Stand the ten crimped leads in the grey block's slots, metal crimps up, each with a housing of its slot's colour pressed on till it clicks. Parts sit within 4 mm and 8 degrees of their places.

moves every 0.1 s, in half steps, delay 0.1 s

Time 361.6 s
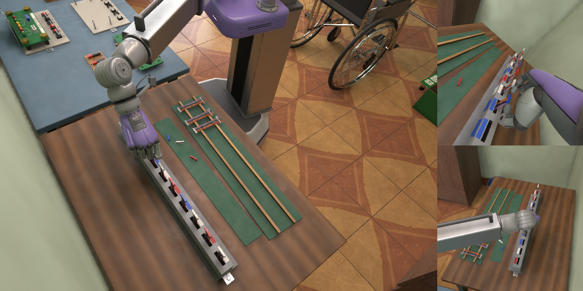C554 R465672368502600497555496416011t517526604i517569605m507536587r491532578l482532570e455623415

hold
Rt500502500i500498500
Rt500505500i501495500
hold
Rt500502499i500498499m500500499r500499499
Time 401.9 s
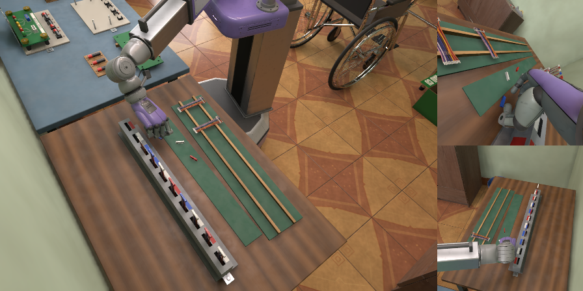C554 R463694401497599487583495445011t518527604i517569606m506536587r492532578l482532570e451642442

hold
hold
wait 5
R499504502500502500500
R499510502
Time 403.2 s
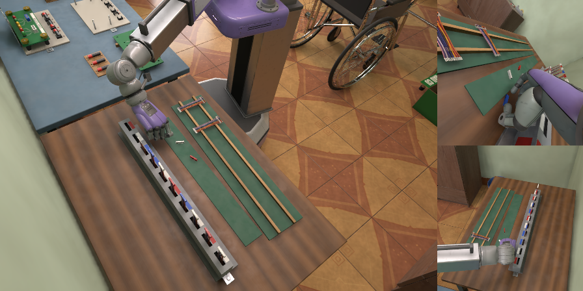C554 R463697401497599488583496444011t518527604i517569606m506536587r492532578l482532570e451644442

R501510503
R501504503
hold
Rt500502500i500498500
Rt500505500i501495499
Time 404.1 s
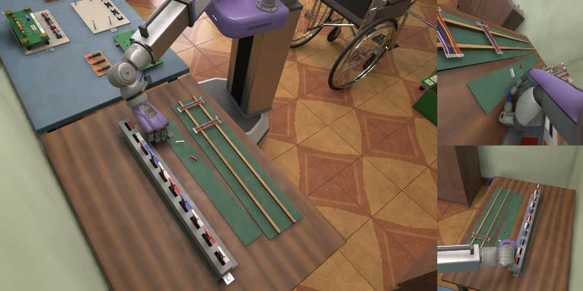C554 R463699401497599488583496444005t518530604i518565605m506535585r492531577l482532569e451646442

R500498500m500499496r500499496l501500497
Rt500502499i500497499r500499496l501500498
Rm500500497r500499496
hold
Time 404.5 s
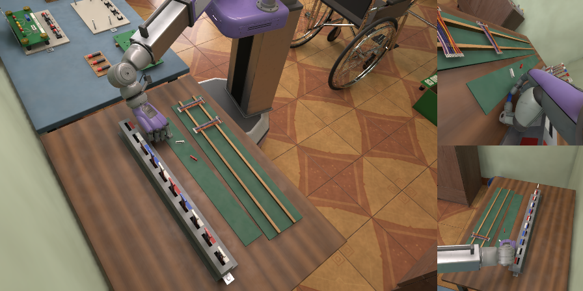C554 R463699401497599488583496444004t518530604i518565605m507534580r492530572l483531564e451646442

hold
R499496502
R499490502
R501484503
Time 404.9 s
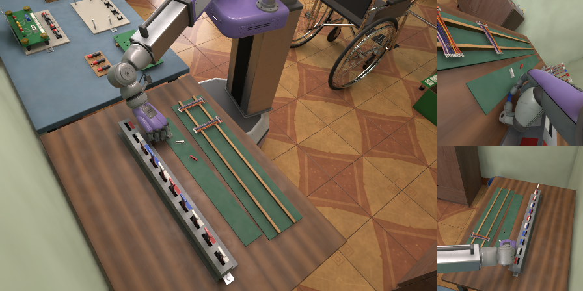C554 R463699401497599488583496444004t518530604i518565605m507534579r492530571l483531564e451646442

R501480503500502500500
R503478505500514500500
R506480508500528500500
R511482512500540500500
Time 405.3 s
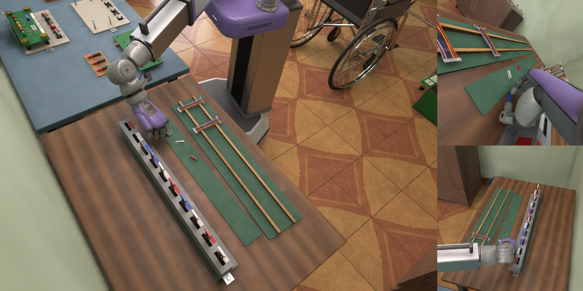C554 R463697401497599488582496443004t518530604i518565605m507534579r492530571l483531564e452643442

R515486513500544500500
R516488516499544502500
R516492516499544502500
R517494518497542501500t500503499m500500499l501500500
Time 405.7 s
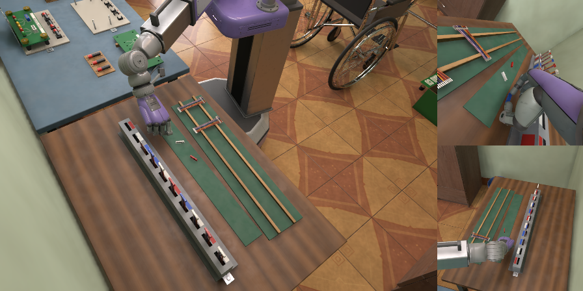C554 R465694403493599490562496422004t518530604i518565605m507534578r492530571l483531564e460641450

R517498518498542499500i501496498r499500497l501500499
R515500518498544499500m500499498
R515504513500544500500r500500497
R513508511500544500500l501500500
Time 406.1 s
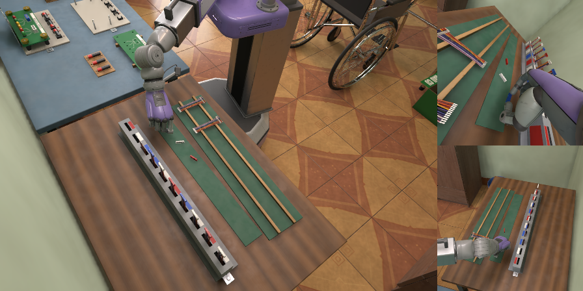C554 R468693406491599491541496409004t518530604i518565605m507534578r492530570l483531562e469641458

R508510507499540502500
R505506504499528502500
R501500503
hold
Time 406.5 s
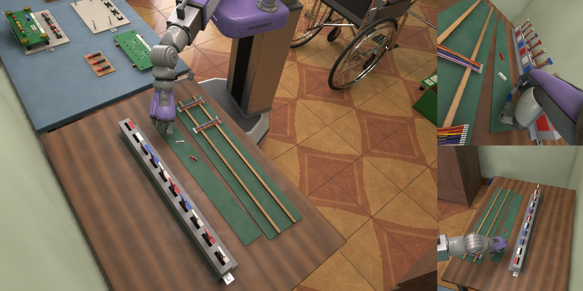C554 R470695408488599494512496401003t518530604i518565605m507533576r492530569l483530562e478642461

hold
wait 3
R499504502
R499512502
R499514502
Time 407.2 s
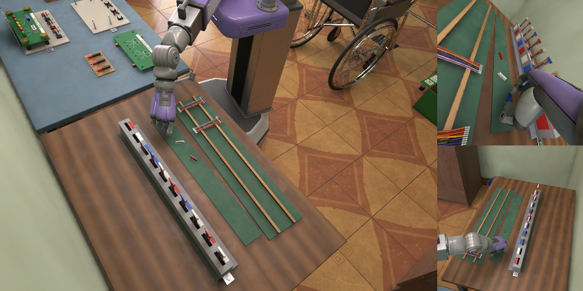C554 R470696408488599494511496401003t518530604i518565605m507533576r492530569l483530562e478642461

R499510502
hold
hold
hold
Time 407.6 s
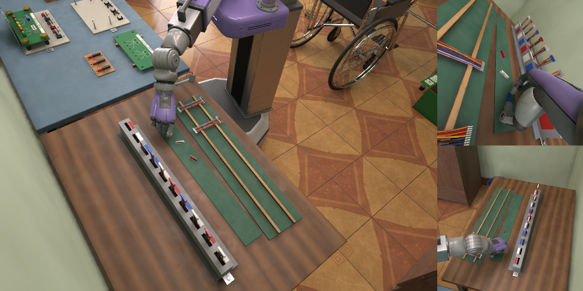C554 R470698408488599494511496401003t518530604i518565605m507533576r492530569l483530562e478644461

R501500503
Ri500498499
R499500502t500502499m500501501r499500500l500501502
hold
Rt500501500i500499500m500500501r500501500l500500501
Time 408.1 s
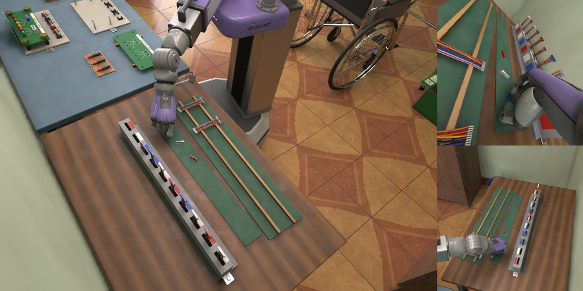C554 R470698408488599494511496401003t518530604i518565605m507533577r492530569l483531562e478644461

Rt500499500i501500500m500499499r501500499l501500499
Ri500501500
Rt500498500
Rt500498500i499502500m500501504r499500503l500500502
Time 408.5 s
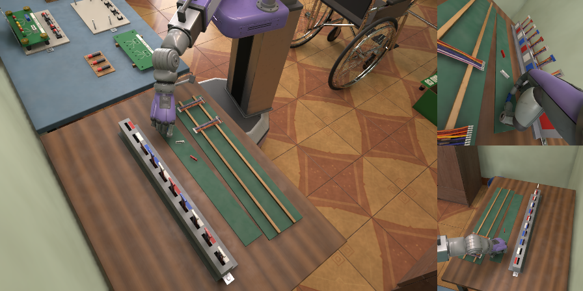C554 R470698408488599494511496401004t518530604i518565605m507533577r493530569l483531562e478644461

Rm500502507l499501504
Rm500501504r499502505l499502505
R501496503m500501503r500501503l500502504
R501490503m500501503r500501503
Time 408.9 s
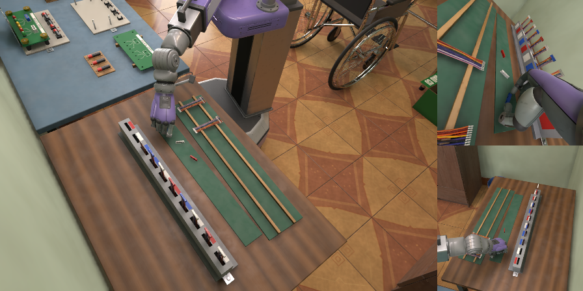C554 R470698408488599494511496401007t518528604i518567605m507534582r492531574l482532566e478644461

R501482503r500500502l500500502
R501472503m500501503r499500502
R501466503m499501502r500500502
R501474503m499501502r500500502l501500503
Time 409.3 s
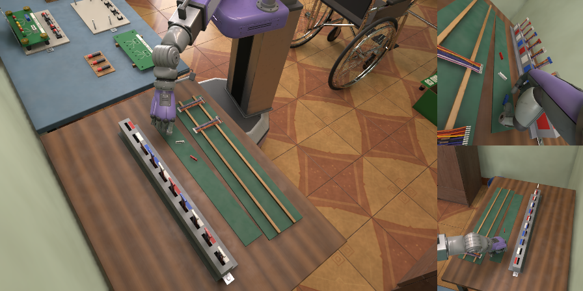C554 R470695408488599494511496401008t518528604i518567605m507535585r491531577l481532568e478642461

hold
Rm500501501
Rl500500501
R499498502
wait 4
R499480502502500488500t500499500i500501500
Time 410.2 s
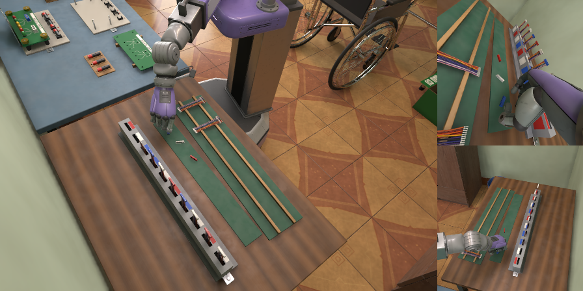C554 R470692408488599494511496401009t518528604i518568605m506536587r492531579l482532570e478639461

R497462501501502477500
R496458499503502465500
R496468499503502461500
R496484499504502457500
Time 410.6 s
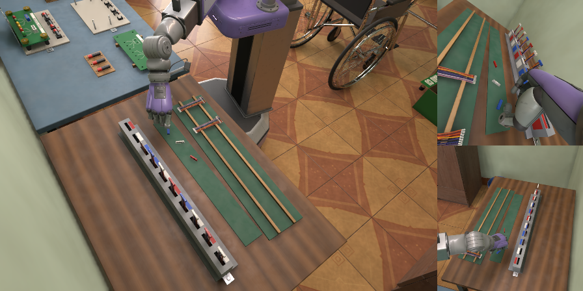C554 R471687408500600496510496401010t518527604i518568605m506536587r492531579l482532570e474635461

R496498501504502457500
R496518501504502455500
R496530501504502457500
R496536501504502463500
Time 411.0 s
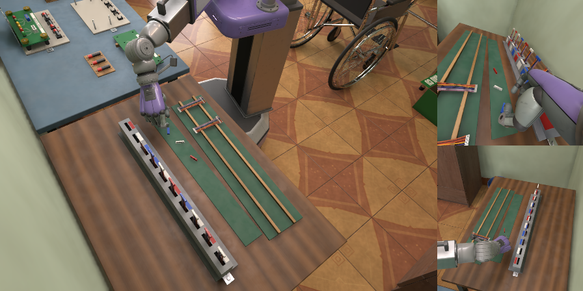C554 R471687408528596498507496400010t518527604i518569605m506536587r492531579l482532570e463637458

R496532501501502473500
R497522501501502484500
R499508502
hold
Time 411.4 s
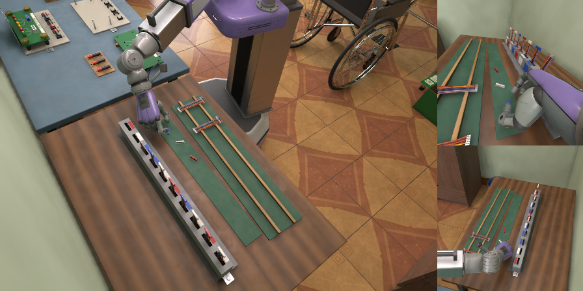C554 R471693407547588499505496400010t518527604i518569605m506536587r492531579l482532570e455646457

hold
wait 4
R499504502500494500500
R499510504500490500500
R499516504500490500500
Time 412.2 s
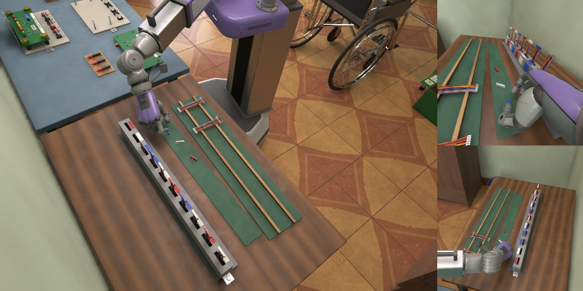C554 R471693407547588500506497400010t518527604i518569605m506536587r492531579l482532570e455647457

R499516502
R499516502
R499514502
R501510503
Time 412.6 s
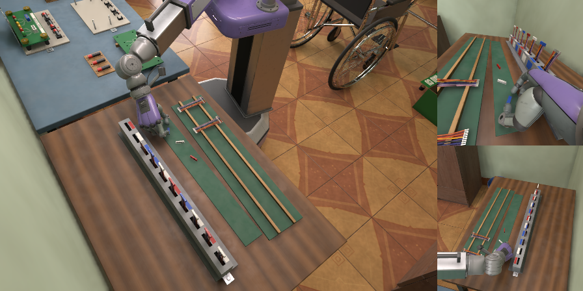C554 R471697408547588502511497401010t518527604i518569605m506536587r492531579l482532570e453650455

R502506501
hold
hold
R499498502t500502500i500499500
